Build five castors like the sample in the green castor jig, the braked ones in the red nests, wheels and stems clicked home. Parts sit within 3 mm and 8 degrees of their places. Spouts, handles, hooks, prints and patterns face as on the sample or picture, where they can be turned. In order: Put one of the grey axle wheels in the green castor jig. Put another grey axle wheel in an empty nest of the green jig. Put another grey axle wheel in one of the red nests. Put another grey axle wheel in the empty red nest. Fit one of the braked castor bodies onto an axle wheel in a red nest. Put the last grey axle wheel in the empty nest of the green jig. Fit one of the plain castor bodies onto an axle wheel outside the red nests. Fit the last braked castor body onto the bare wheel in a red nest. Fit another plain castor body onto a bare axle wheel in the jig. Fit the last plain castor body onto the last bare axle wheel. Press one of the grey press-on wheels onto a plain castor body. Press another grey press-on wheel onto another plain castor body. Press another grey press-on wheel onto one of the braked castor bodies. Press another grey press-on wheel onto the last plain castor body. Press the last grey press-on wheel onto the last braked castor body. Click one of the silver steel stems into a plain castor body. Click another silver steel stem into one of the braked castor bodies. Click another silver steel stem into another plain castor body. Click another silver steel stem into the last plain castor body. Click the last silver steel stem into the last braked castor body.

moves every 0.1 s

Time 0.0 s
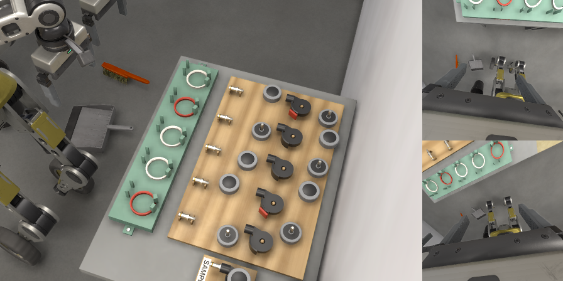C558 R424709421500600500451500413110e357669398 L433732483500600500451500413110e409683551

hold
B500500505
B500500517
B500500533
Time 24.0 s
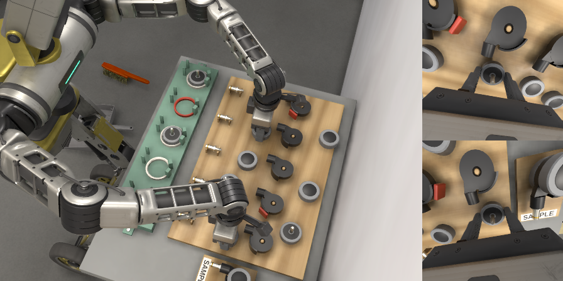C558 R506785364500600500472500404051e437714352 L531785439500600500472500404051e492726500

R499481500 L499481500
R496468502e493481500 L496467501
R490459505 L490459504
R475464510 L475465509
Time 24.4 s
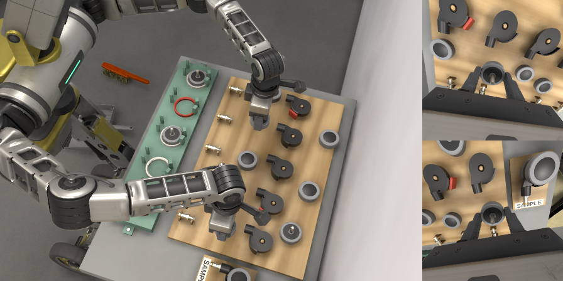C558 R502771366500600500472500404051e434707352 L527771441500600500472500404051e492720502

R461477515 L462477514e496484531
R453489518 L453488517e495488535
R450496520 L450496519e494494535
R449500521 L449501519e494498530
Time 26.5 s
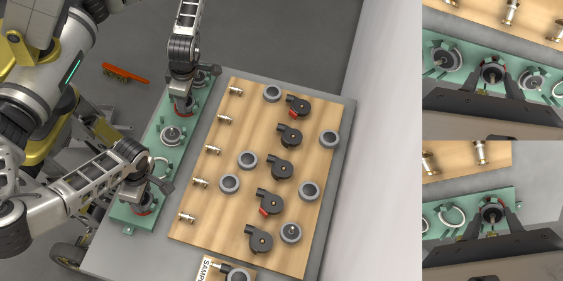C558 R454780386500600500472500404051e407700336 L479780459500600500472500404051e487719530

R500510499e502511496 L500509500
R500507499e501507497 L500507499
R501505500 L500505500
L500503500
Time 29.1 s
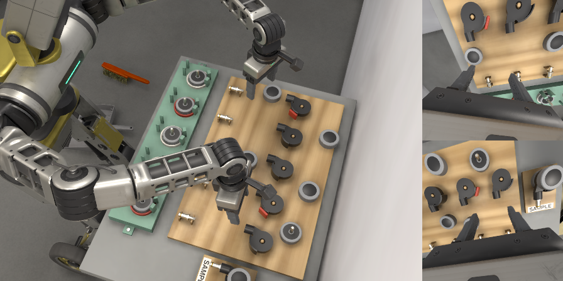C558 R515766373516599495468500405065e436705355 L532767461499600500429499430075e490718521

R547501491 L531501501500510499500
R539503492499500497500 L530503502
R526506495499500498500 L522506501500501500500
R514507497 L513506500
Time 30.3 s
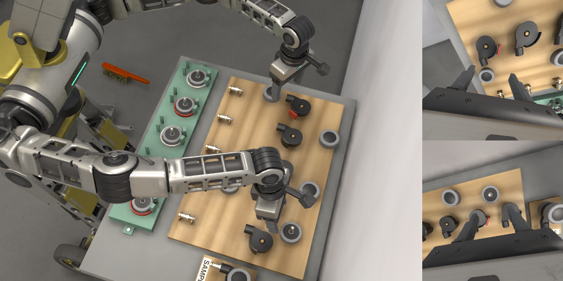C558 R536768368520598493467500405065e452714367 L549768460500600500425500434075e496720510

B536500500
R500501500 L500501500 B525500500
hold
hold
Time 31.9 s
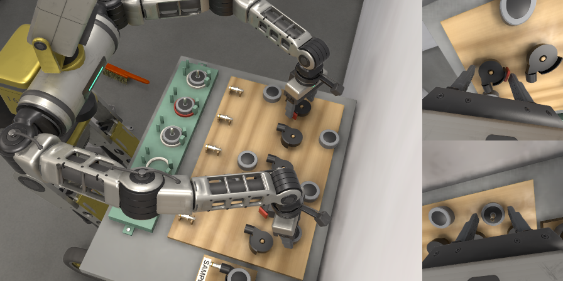C558 R544784366520598493467500405065e462721362 L558784457499600500425499434075e506727507

L500504500
hold
hold
R500500500500500500474 L500500500500500500473
hold
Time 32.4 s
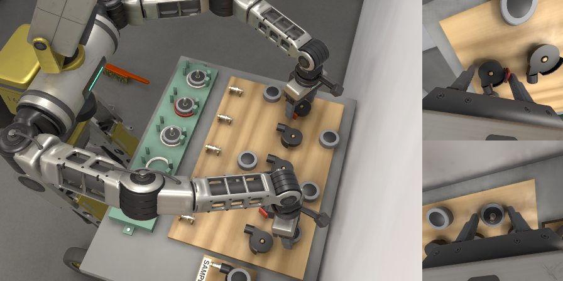C558 R544785366520598493467500405063e462722362 L558784457500600500425499434070e506728507

hold
L500500500
R500495500 L500496500
R500486500 L500489500
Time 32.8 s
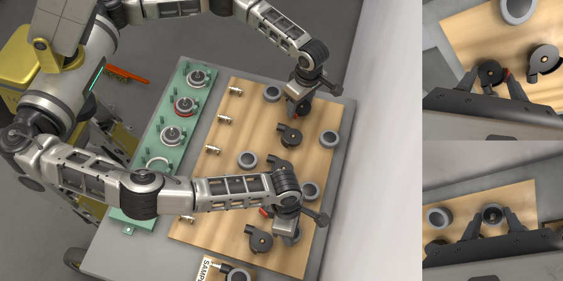C558 R544785366520598493467500405051e462721362 L558784457499600500425499434063e506728507

R498473501 L499477500
R493461503 L496466500e498481502
R483461509 L486464500
R470471516 L472471500
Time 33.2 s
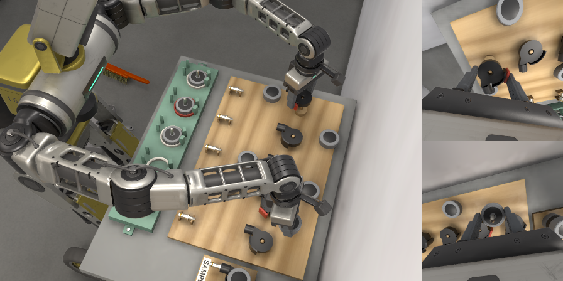C558 R541770368520598493467500405051e459712359 L555772457500600500425500434063e506721509

R460484521500499500500e474471475 L461481501
R454493524 L455491501
R451499526500499501500 L451498501
R451501526 L450501501
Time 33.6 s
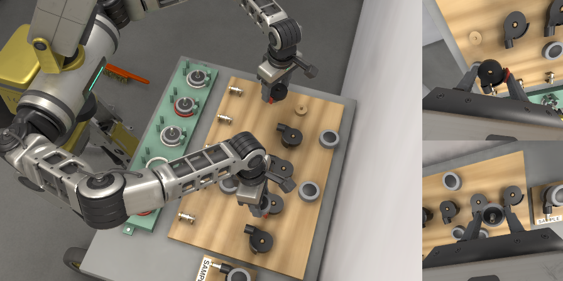C558 R522766378521598493469500405051e447702349 L536767457500600500425500434063e503719521

R451501526501499501500 L450500501e493497519
R451500526 L450500500e493495516
R451500526 L450500500
R452501526500499501500e485486497 L451501501
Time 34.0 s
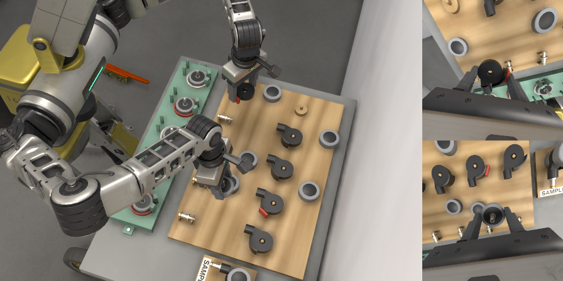C558 R501766389520598493469500405051e439696344 L515767458500600500425500434063e500718528

R452501526e487485500 L451500500
R452500526500499501500e490487501 L450500500
R452500526e493488503 L451500500
R453501526501498500500e495488506 L453501501
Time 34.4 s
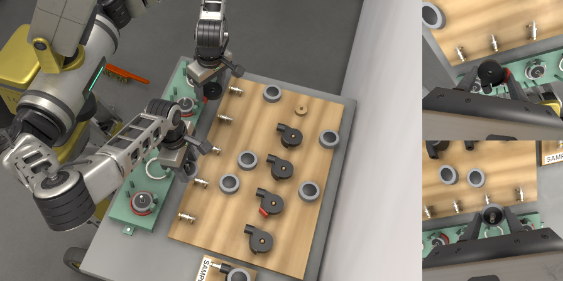C558 R480766400520598493471500404051e434690345 L493767458500600500425500434063e499716530

R457503524e498489508 L458504501
R464507519e502491510 L466507500
R474511514500500501500 L477509500
R486512508 L487510500
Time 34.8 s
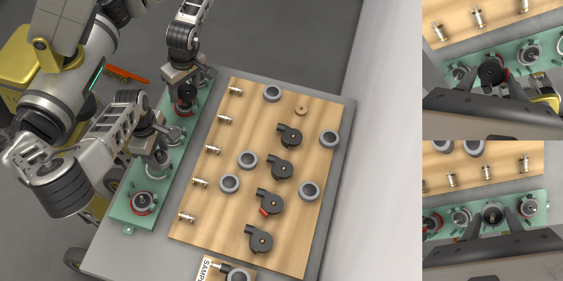C558 R464769409521598494472500404051e435686349 L478769459500600500425500434063e499715528

R495509504 L495508499
R498505501
hold
hold
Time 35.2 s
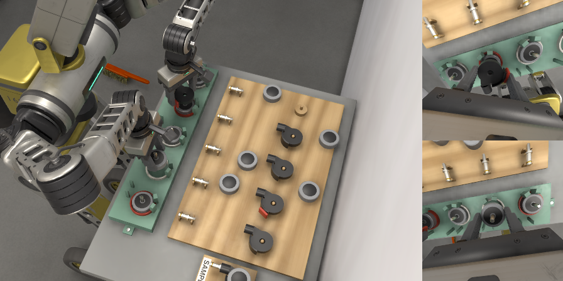C558 R463771410520598494472500404051e436686350 L477772459500600500425500434063e500716527

L500500500
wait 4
L499500500
hold
hold
hold
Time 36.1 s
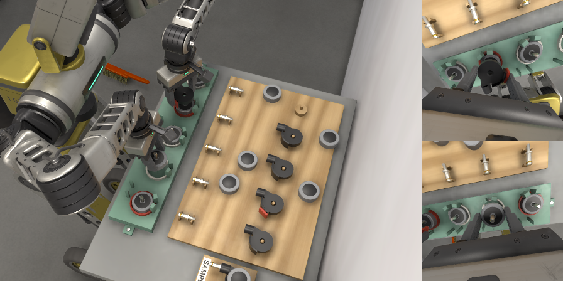C558 R463771410520598494472500404051e436686350 L477772459500600500425500434063e500716527

R500508500 L500503501
R500516501 L500507501500499500500
R500518501 L500511500
R500516500 L500513500
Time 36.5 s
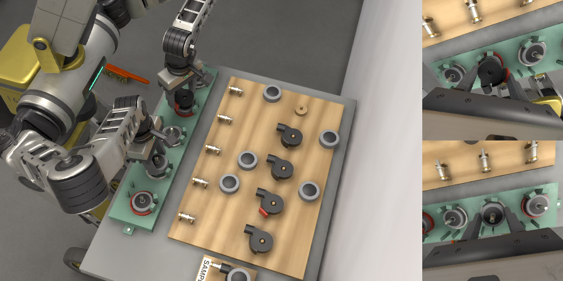C558 R463778410520598494472500404051e440689351 L477775459500600500425500434063e500718527

R500513500 L500513500
R500510500 L500510500
R500507500 L499507500
R500505500 L500505500
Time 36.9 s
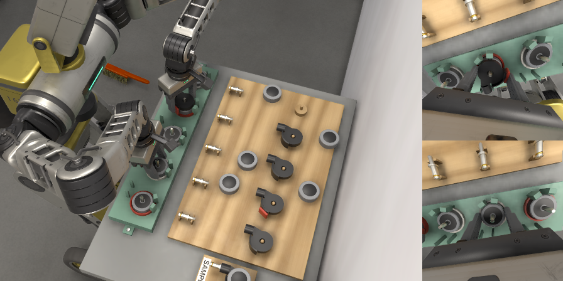C558 R463782410520598494472500404051e442691352 L477779459500600500425500434063e501721527

R500503500 L500503500
hold
hold
R500500500500500500514 L500501500500500500510
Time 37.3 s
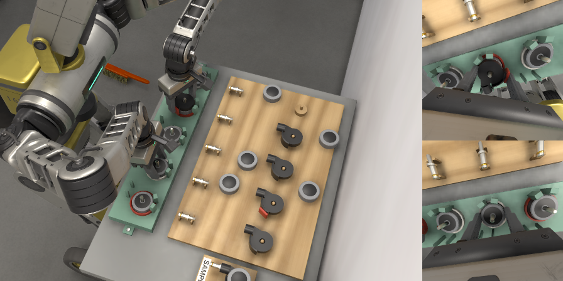C558 R463782410520598494472500404051e443691352 L477780459500600500425500434063e501721527

hold
hold
hold
R500495500e496495500 L500495500
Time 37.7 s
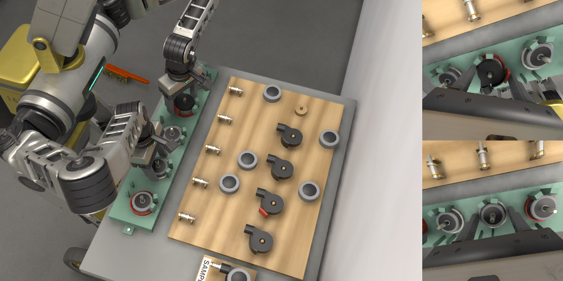C558 R463782410520598494472500404065e443691352 L477780459500600500425500434073e501721527

R500486500e490491498 L500488500
R505476498e485490494 L505479498
R515468494e481491490 L514473495
R524472491501503501509e486496490 L527477491500500500496
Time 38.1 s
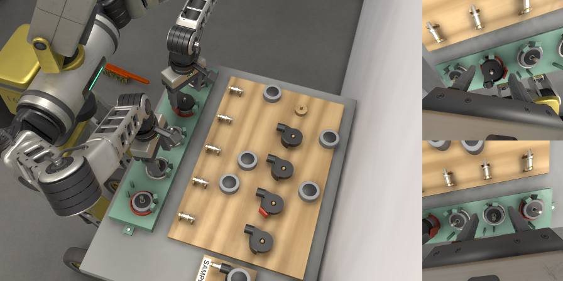C558 R467771408520598494472500404065e437687350 L481770457500600500425500434070e500717527

R531485489502509503500e497504493 L539489487
R538496486502512504500e506509497 L546498484
R545500483502513504500e511512499 L548501484
R549501482502512504500e514513502 L548501484
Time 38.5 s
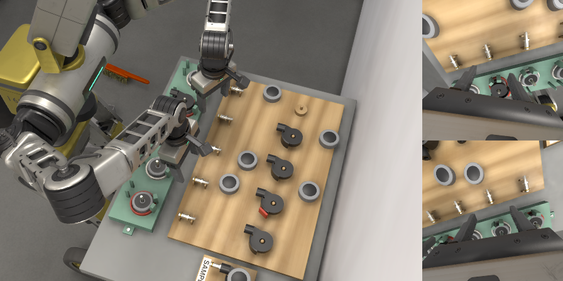C558 R485768402513599495455501411074e438691348 L501769451499600500425499434069e502717524

R550501481502512503500e516513505 L548501483
R550501482502512503500e518513508 L548500483500501499500
R550500482502512503500e520514511 L548500484
R550500482502512503500e522516514 L548501484
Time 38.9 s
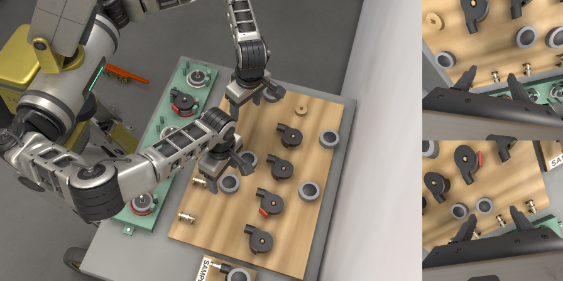C558 R506769394507600496440501420074e446697351 L521769443499600500425499434069e504718515

R550500482502512503500e523517518 L548501483
R545500483503512503500e523517520 L547501483
R537501487503513503500 L546501484
R531503489502511502500 L541504486
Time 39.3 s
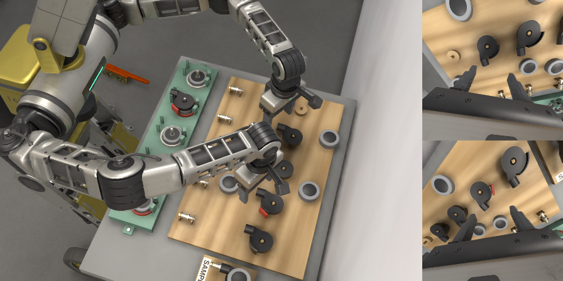C558 R524769387501600500426500432074e456704359 L541769436499600500425499434069e506719500

R529508490 L532509489
R523511492500501500500 L522512492
R514512495 L511512495
R506509498 L504509498
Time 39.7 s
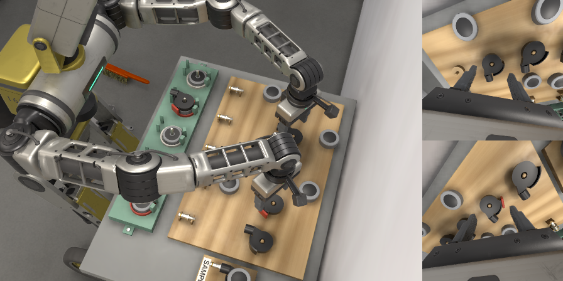C558 R532774384500600501425500434074e462712366 L549774433499600500425500434069e506723491

hold
hold
hold
R500500499
hold
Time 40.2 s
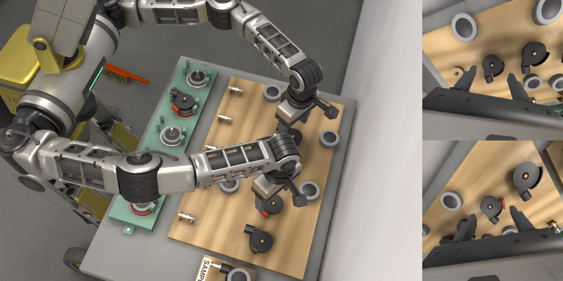C558 R532774384500600500425500434074e462713367 L549775433500600500425500434069e506723491

hold
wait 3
R499500501
hold
hold
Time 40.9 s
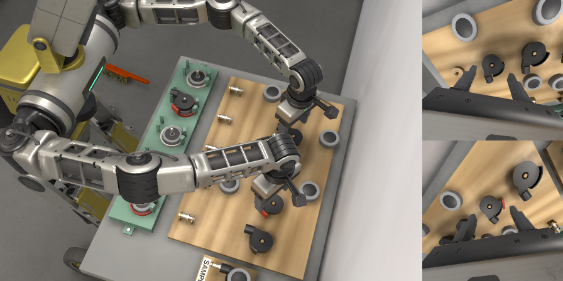C558 R532774384500600500425500434074e462712366 L549775433500600500425500434069e506723491

hold
R500506500 L501507500
R500513500 L501513499
R500519500 L501518499
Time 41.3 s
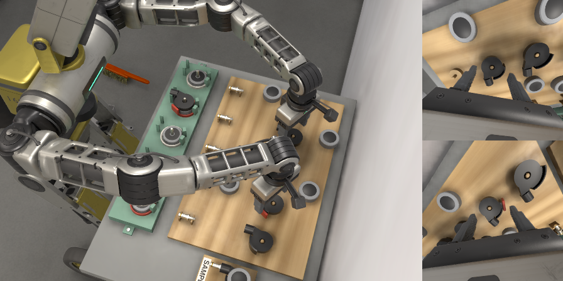C558 R532778384500600500425500434074e463714366 L550778433500600500425500434069e506725491

R500520500 L501519500e501507499
R500516500 L501517500e500503499
R500511500 L500511500e501504499
L500505500e500503501
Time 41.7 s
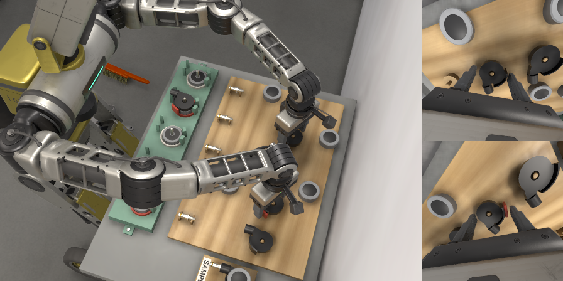C558 R532784384500600500425500434074e463717366 L550784433500600500425500434069e506727490

R500502500
hold
R500499500500500500474 L500499500500500500474
hold
